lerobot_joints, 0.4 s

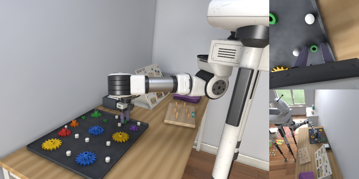R joints -52 91 107 112 96 74 119, 687 -20 21, 0 1 -100, 0 -100 -1, 36. Torso joints 634. Base. Camera 59 761 553, 56 -77 -32, -80 -60 5
{"j1.pos": -51.8, "j2.pos": 90.5, "j3.pos": 107.2, "j4.pos": 111.9, "j5.pos": 96.2, "j6.pos": 74.4, "j7.pos": 119.1, "grip.pos": 33, "t1.pos": 634.5, "forward.pos": 0.0, "left.pos": 0.0, "turn_left.pos": 0.0}

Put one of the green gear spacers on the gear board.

{"j1.pos": -51.7, "j2.pos": 90.4, "j3.pos": 107.4, "j4.pos": 111.8, "j5.pos": 96.4, "j6.pos": 74.2, "j7.pos": 119.1, "grip.pos": 0, "t1.pos": 634.4, "forward.pos": 0.0, "left.pos": 0.0, "turn_left.pos": 0.0}
